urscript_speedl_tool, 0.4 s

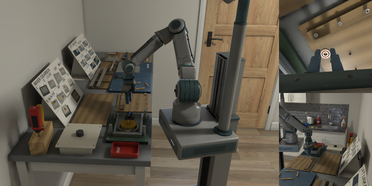R -61 783 1506, 0 100 0, 35 0 94, 21. Base. Camera 842, 0 44 90, 100 -1 0

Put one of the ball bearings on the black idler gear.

speedl(in_tool([-0.092, -0.211, -0.064, 0.00, 0.00, 0.00]), a=5)
rq_move(255)
set_base([0.000, 0.000, 0.000])
